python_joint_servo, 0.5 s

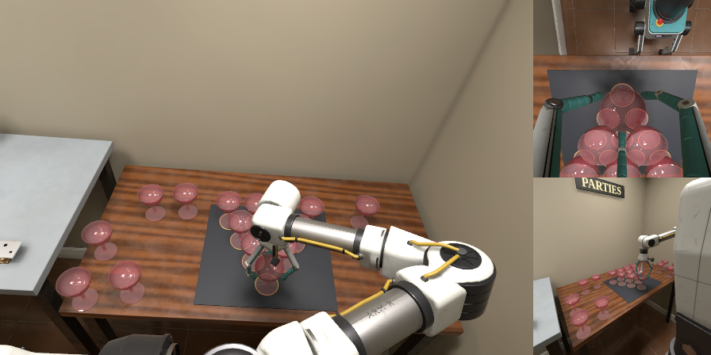R joints 99 67 -115 132 79 -75 6, 440 -283 860, 0 0 -100, 50 86 0, 78, tips 0 -45 199, 40 23 199, -40 23 199. Torso joints 356. Base. Camera -76 -215 1733, 71 -4 -70, 1 -100 7
arm.servo_j([1.733, 1.178, -2.008, 2.302, 1.384, -1.305, 0.098])
arm.gripper.move(0.078)
arm.move_thumb(0.000, -0.045, 0.199)
arm.move_index(0.040, 0.023, 0.199)
arm.move_middle(-0.040, 0.023, 0.199)
torso.move(0.356)
base.move(0.000, 0.000, 0.000)

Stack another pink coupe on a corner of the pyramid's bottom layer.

arm.servo_j([1.846, 1.215, -1.956, 2.323, 1.517, -1.401, 0.055])
arm.gripper.move(0.088)
arm.move_thumb(0.000, -0.050, 0.199)
arm.move_index(0.044, 0.025, 0.199)
arm.move_middle(-0.044, 0.025, 0.199)
